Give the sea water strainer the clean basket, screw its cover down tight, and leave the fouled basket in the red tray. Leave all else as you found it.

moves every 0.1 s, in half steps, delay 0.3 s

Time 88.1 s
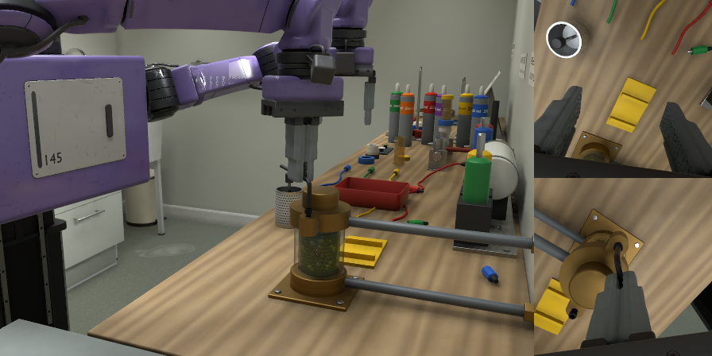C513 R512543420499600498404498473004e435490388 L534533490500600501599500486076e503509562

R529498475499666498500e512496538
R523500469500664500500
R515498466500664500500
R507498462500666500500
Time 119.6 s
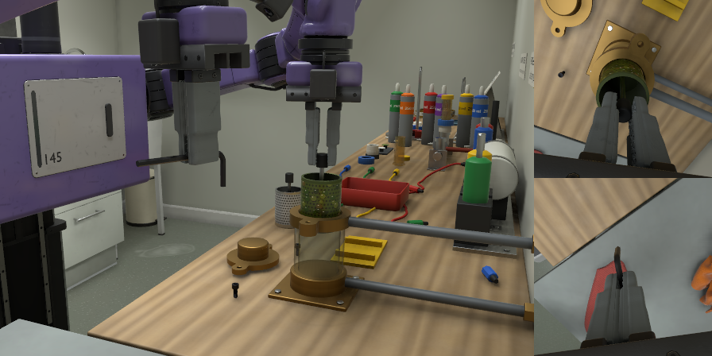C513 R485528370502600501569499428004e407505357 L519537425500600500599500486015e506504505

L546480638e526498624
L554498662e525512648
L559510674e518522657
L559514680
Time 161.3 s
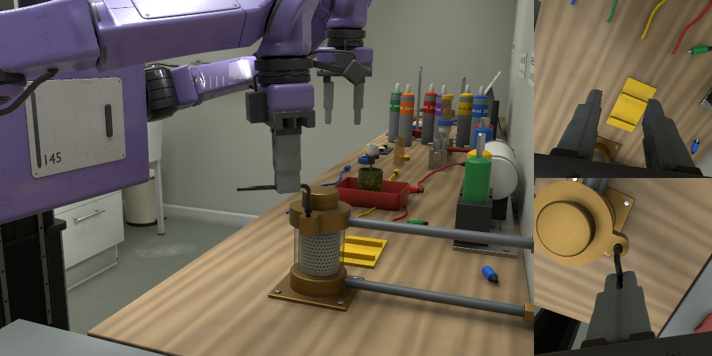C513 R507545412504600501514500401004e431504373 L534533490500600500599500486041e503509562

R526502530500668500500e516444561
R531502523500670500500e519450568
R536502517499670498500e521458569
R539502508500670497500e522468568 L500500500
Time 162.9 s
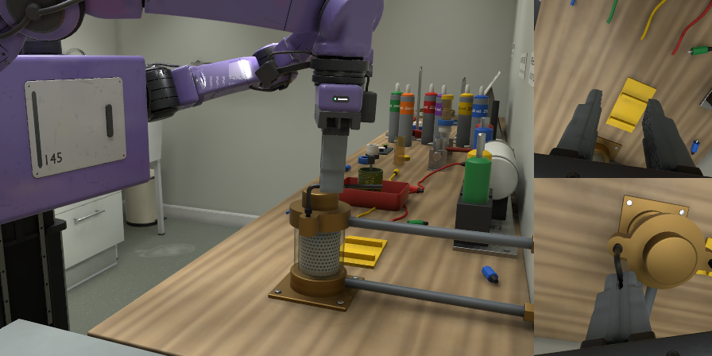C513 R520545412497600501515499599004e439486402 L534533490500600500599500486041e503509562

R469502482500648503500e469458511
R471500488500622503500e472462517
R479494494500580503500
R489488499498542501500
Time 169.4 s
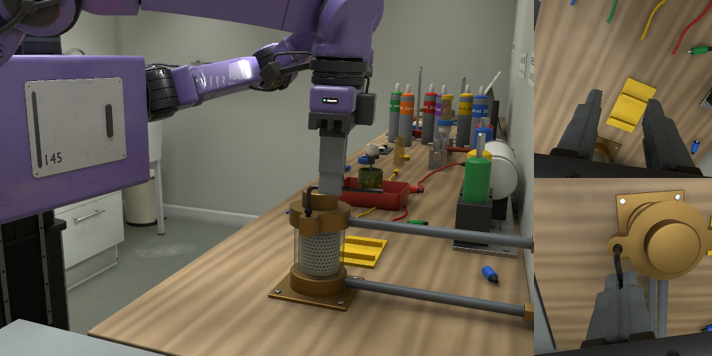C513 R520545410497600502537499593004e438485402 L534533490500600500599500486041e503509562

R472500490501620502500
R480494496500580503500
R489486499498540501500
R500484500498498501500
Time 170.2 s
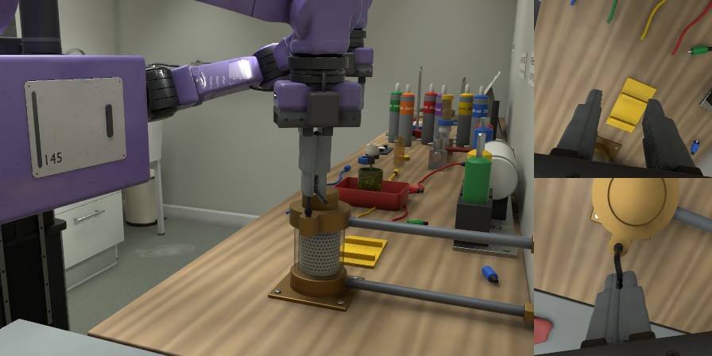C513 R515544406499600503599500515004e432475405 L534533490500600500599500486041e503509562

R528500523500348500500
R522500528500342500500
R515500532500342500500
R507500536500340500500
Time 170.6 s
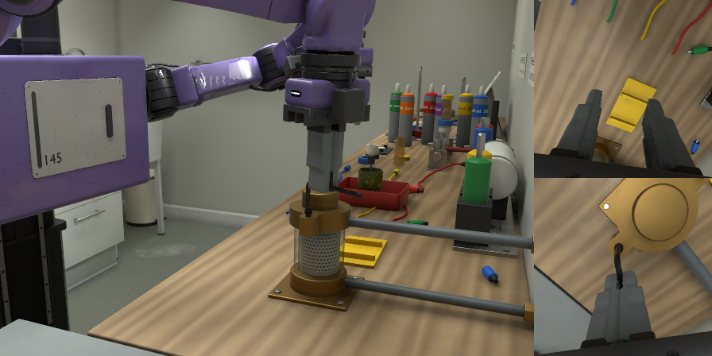C513 R518544408497600503575500566004e435480403 L534533490500600500599500486041e503509562

R500500537500340500500e508518488
R492500536500340500500e500512479
R485500534500340500500e495508470
R478500530500342500500e490504464
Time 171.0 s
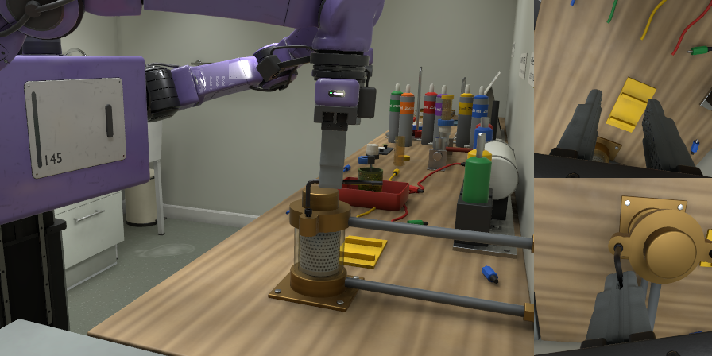C513 R520544413496600500503500600004e439485403 L534533490500600500599500486041e503509562

R473498524500342500500e486504457
R468498518500340500500e482506449
R465498512500340500500e480512443
R463500506500340500500e479520436
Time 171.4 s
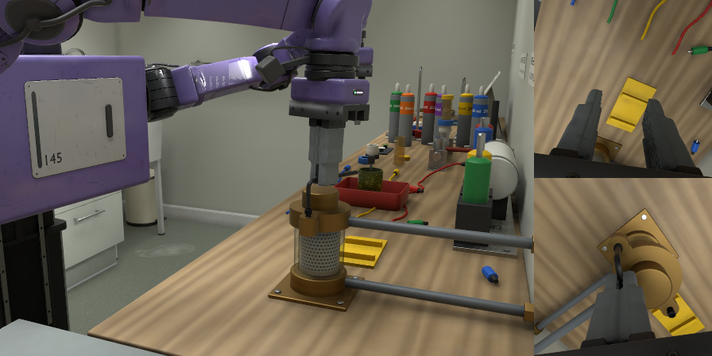C513 R518544418497600497428500570004e439487399 L534533490500600500599500486041e503509562

R463500497500340500500e479528433
R464500489500340500500e479534433
R466498482500340500500e480542435
R471498475500340500500e483552438
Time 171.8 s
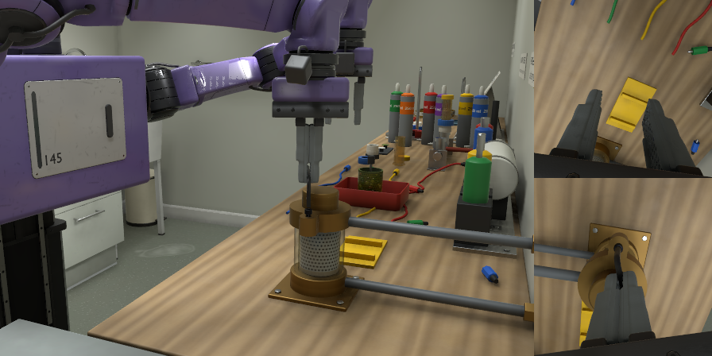C513 R513544420500600496400500494004e436488391 L534533490500600500599500486041e503509562

R477500470500340500500e485558444
R484500466500340500500e489562451
R491500463500340500500e496562461
R500500463500342500500e499562472
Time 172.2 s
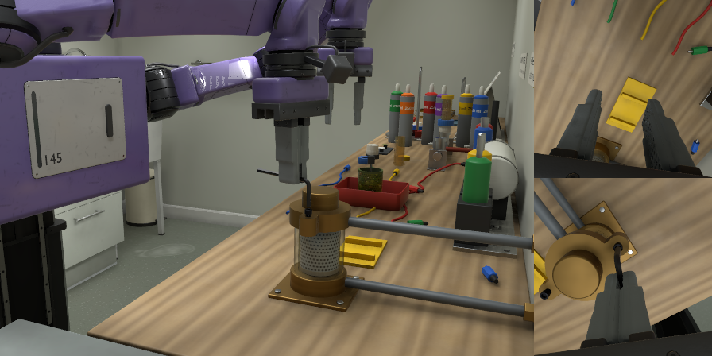C513 R508544417503600498437500422004e432494381 L534533490500600500599500486041e503509562

R505500464500346500500e507558483
R509502471500370500500e509552492
R509504476500402500500
R505506488500440500500
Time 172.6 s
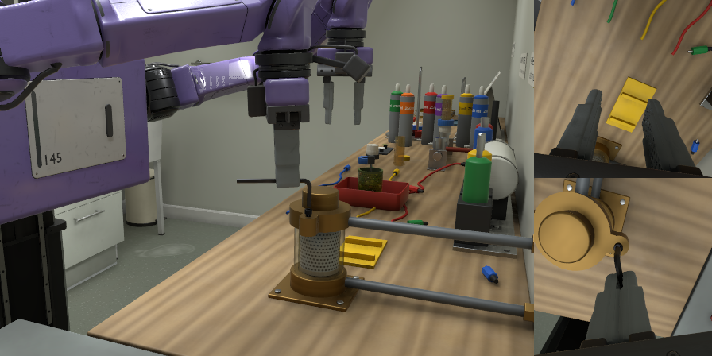C513 R507544412504600501515500401004e431503374 L534533490500600500599500486041e503509562

R503508495
R502508499
R500510500
R500508500499498498500
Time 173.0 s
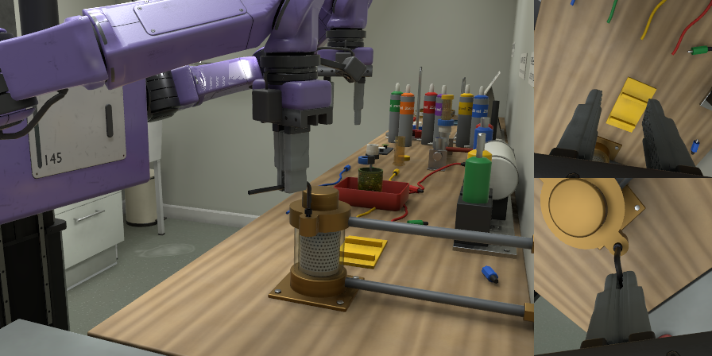C513 R508544409503600503561501421004e432510373 L534533490500600500599500486041e503509562

hold
hold
hold
hold
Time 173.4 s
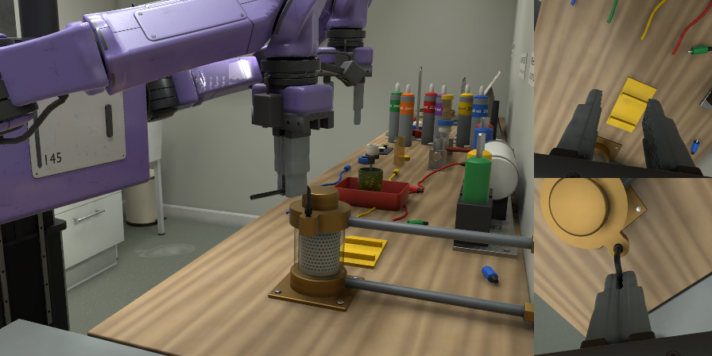C513 R508546409503600503564500423004e433511373 L534533490500600500599500486041e503509562

R495500507500534500500
R492500515501572502500
R490500525500614500500e493458504
R492502533500642500500e495448512
R499502538500660500500e498442523
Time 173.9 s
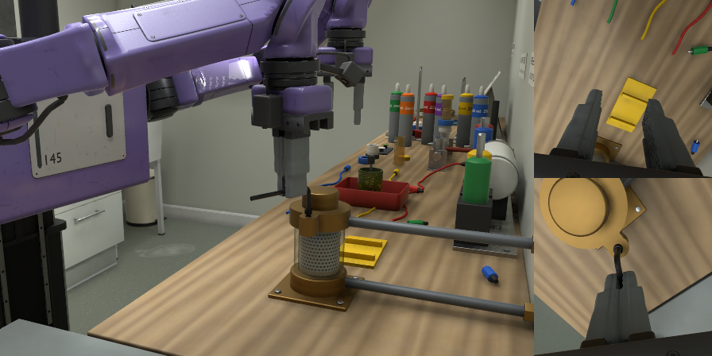C513 R508546409503600502562500422004e432511373 L534533490500600500599500486041e503509562

R506502540501668502500e503436534
R514502538503670500500e510436545
R522502534502672499500e515440553
R529502528502672499500e519446561
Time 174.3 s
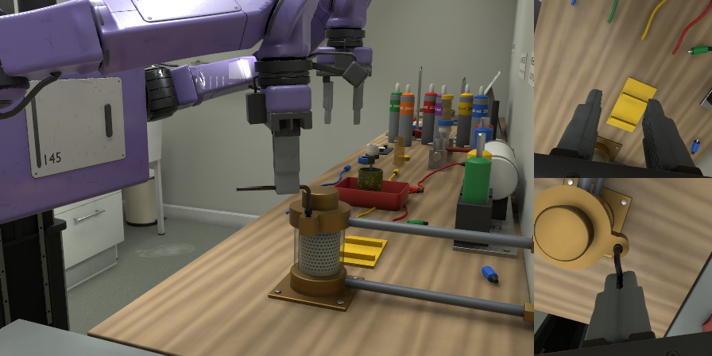C513 R507546413504600499503499400004e431504374 L534533490500600500599500486041e503509562

R534502521500672500500e521454567
R539502511500672500500e522460571
R541502504499672498500e522468571
R540502494499672498500e521476567
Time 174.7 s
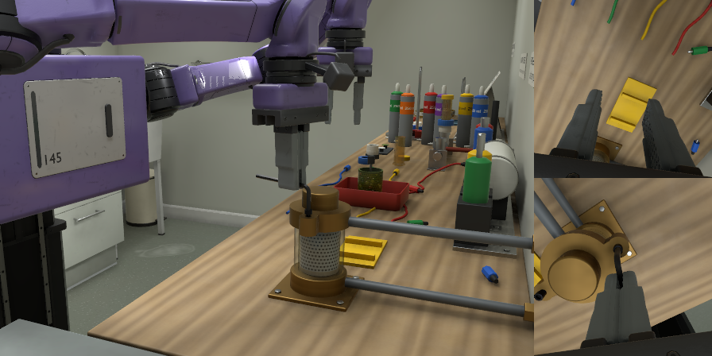C513 R509546418502600497424500435004e433494382 L534533490500600500599500486041e503509562

R538502486499672498500e520484559
R536502477499672498500e518490554
R529502469499672498500e515494545
R522502465499672498500e509494535
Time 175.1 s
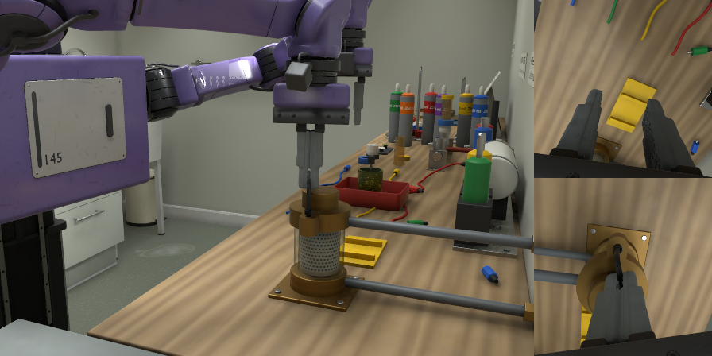C513 R515546420498600496402499518004e437489392 L534533490500600500599500486041e503509562

R514500461499672498500e503492524
R504500459498672501500e496488514
R496500459498672501500
R486500462498670501500
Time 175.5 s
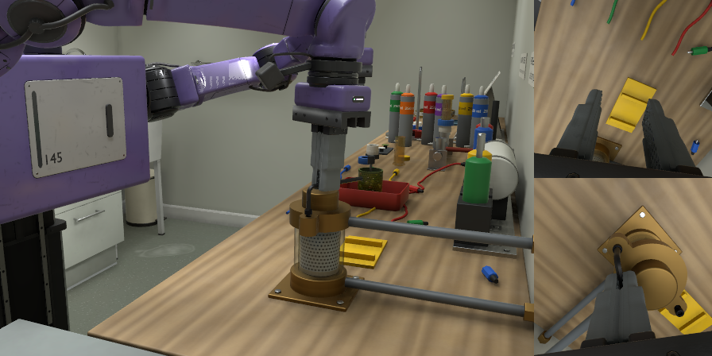C513 R520546416496600499452499588004e439487400 L534533490500600500599500486041e503509562

R477500464498670501500
R469500471498672501500
R465500478498672501500e462446514
R460502487500672503500
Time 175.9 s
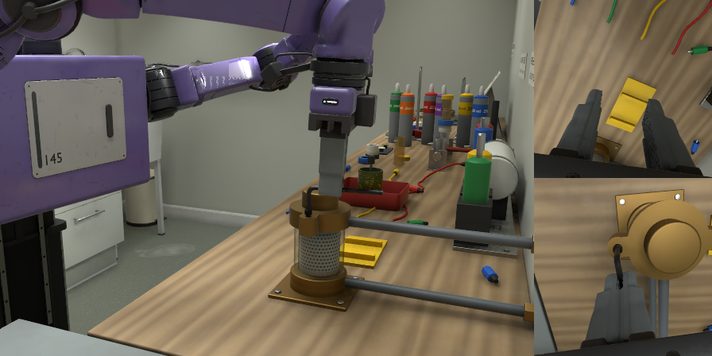C513 R520546410497600502539499592004e438485402 L534533490500600500599500486041e503509562

R459502496501672502500
R459502504501672502500
R461502513501668502500
R468500518500650503500
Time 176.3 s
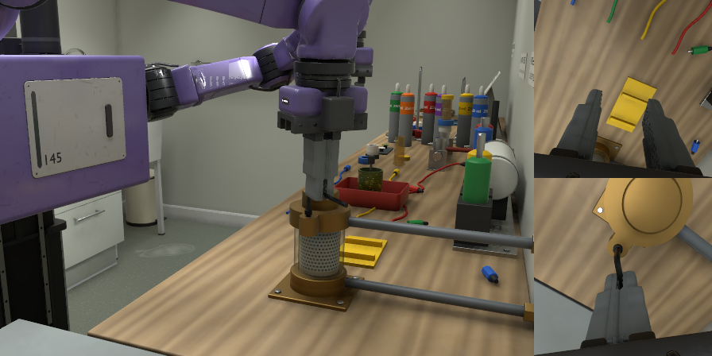C513 R516546406500600504596499528004e433477403 L534533490500600500599500486041e503509562

R476500518500622503500
R486494515500582503500
R492488509501542502500
R500486500500498500500e495498491
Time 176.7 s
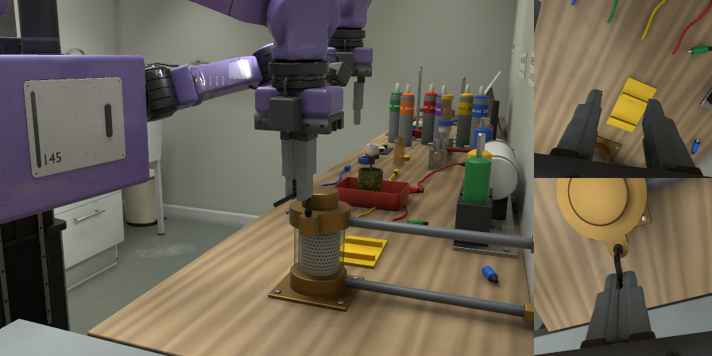C513 R510546407503600503583499445004e427469412 L534533490500600500599500486041e503509562

R506486495502460499500
R515492487502416499500
R522498483500380500500
R532500482500354500500
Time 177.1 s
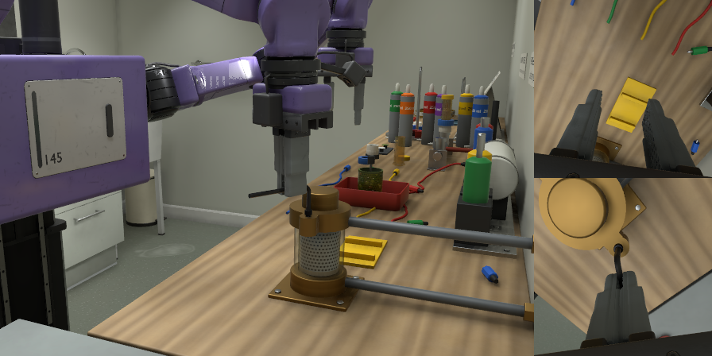C513 R508545409503600502561500421004e426467417 L534533490500600500599500486041e503509562

R536500487500342500500
R539500496500338500500
R538500504502336499500
R535500512500334497500e538556470
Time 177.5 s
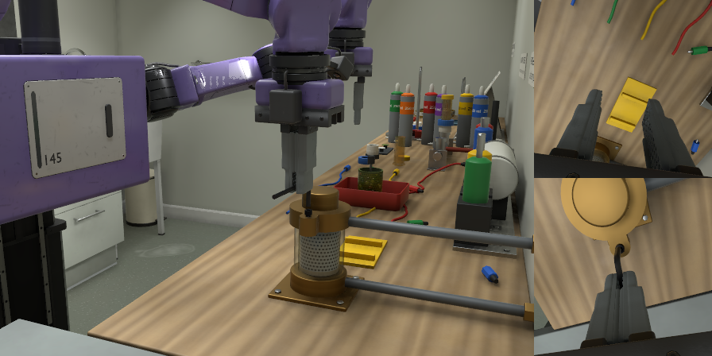C513 R511544407501600504592500461004e428470409 L534533490500600500599500486041e503509562

R531500518502334499500e535554480
R525500526499334498500e531548487
R521500530500336500500
R513500536500336500500
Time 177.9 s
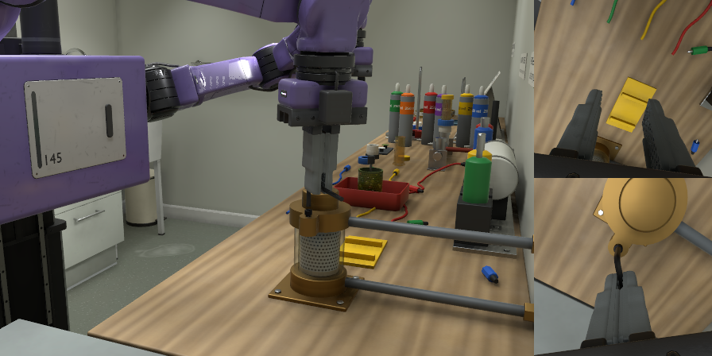C513 R517544407498600504590500543004e434478403 L534533490500600500599500486041e503509562

R506500537500336500500
R496500538500334500500
R489500536500334500500e497508479
R482500534500334500500e492506467
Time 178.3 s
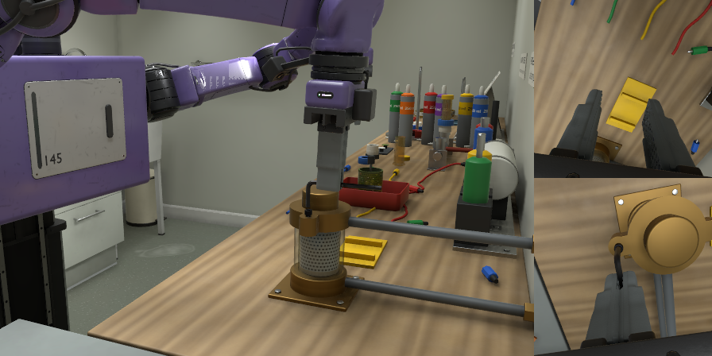C513 R520544411496600501527500596004e439485402 L534533490500600500599500486041e503509562

R475500529500336500500e486506457
R470498523500336500500e482508449
R466498516500334500500e478512442
R461498507500334500500e479518436
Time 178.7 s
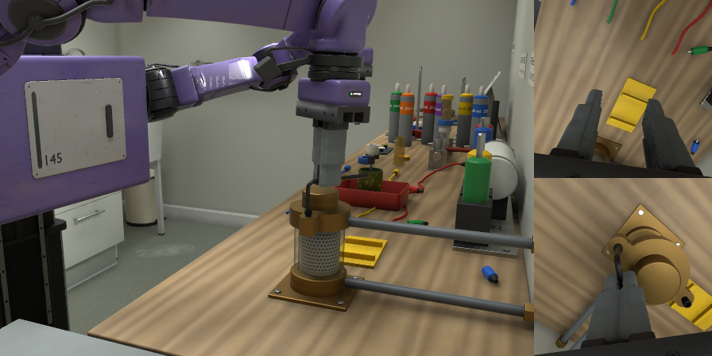C513 R519544417497600498445500583004e439487400 L534533490500600500599500486041e503509562

R462498499500334500500e478526432
R462500490501334502500e476536430
R464500483500334500500e478542432
R469500477500334500500e480552435
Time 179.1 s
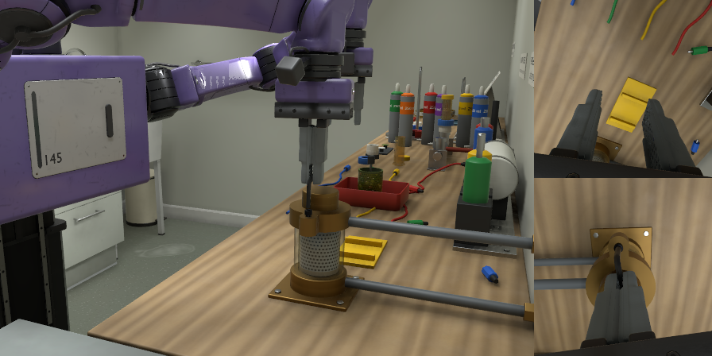C513 R514544420500600496401500513004e436488392 L534533490500600500599500486041e503509562

R475500471500336500500e483558441
R481500466500336500500e488562450
R488500462500336500500e494564460
R498500462500334500500e498566470
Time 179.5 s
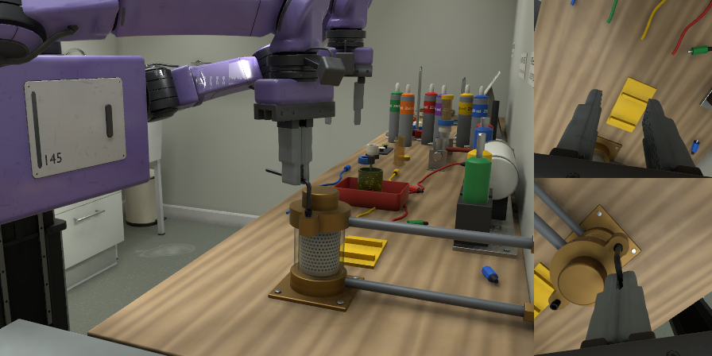C513 R509544418503600497426500433004e433494381 L534533490500600500599500486041e503509562

R504500462500340500500e504564480
R509502468500366500500
R509504476500398500500
R507504486500438500500
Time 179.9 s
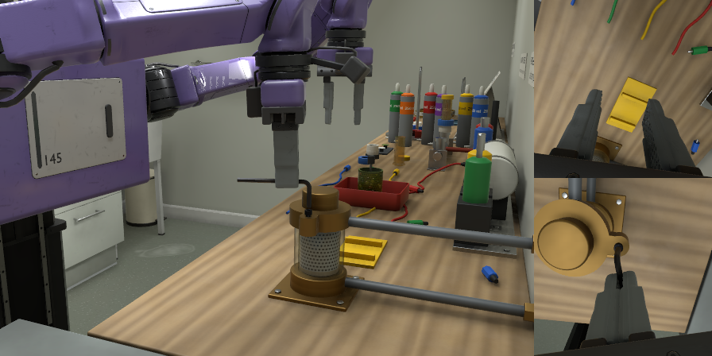C513 R507544413504600500502500400004e431504374 L534533490500600500599500486041e503509562

R503506495
R502508499
R500510500
R500508500500498500500
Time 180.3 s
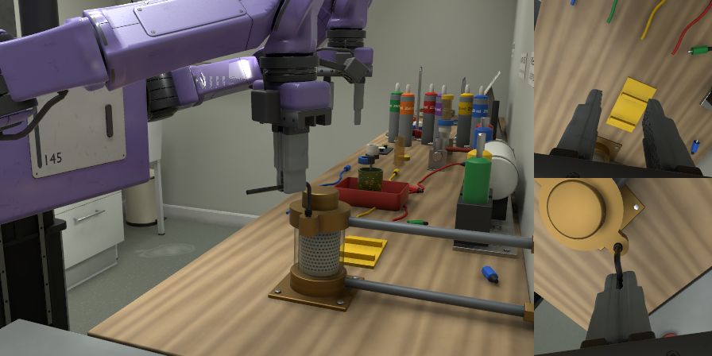C513 R508544409503600503559500419004e433510373 L534533490500600500599500486041e503509562

hold
hold
hold
R495500507500534500500
